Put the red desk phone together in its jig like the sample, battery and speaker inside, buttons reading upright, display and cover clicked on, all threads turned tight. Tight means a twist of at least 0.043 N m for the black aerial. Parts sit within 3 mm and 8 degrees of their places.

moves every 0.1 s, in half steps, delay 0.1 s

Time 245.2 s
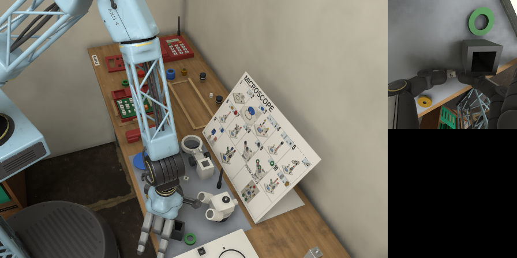C547 R492735367500600501467501406018t500478658i530623659m500520660r470622659e460563410

Rt500502500i500502498m500498500r500502498
Rt500505500m500495500
Rm500495500
Rt500504500m500495500r500503497
Rt500504500m500494500
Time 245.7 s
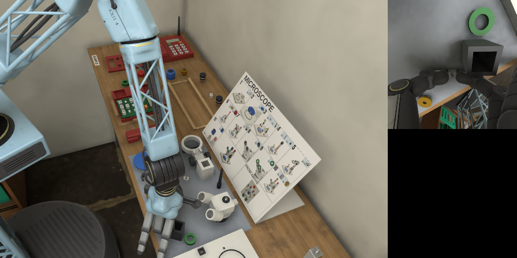C547 R492735367500600501467501406010t500482658i530622659m500515661r470621660e460562410

Rt500499500m500499499
Rt500500499i500501499m500497498r500502498
Ri500499501r500501499
Rt500502499m500497499r500500499
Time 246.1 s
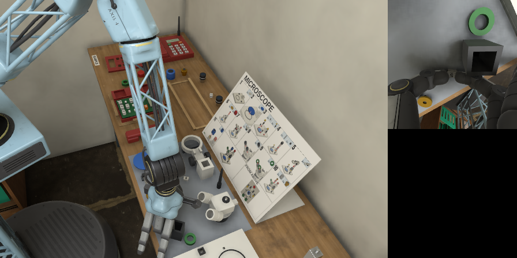C547 R492735367500600501467501406010t500482658i530621660m500514660r470620661e460562410

Ri500499501r500500499
Rr500501499
R500496500i500499501m500496498
R499472502t500503499i500498502r500503498
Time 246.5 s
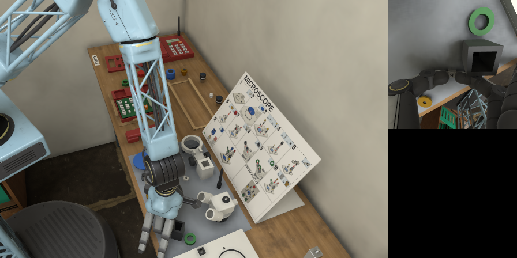C547 R492735367500600501467501406009t500482658i530620661m500514661r470616665e459562410

R496444507500496500500r500502498e464466531
R490424528500476500500i500498502r500501499
R482418553500452500500i500498501
R474422572498434499500r500497502
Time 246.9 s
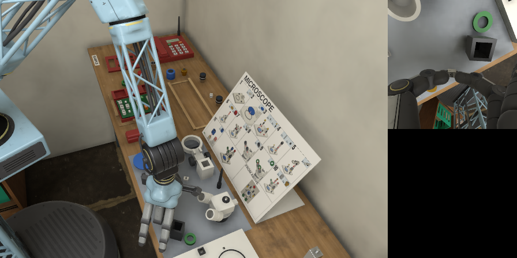C547 R490721373500600501484501401009t500482659i530617663m500514661r470617664e448552416

R471428583498426501500
R471434590498424501500i500503498r500496503
R472442588499424502500r500496503
R470460585500424500500
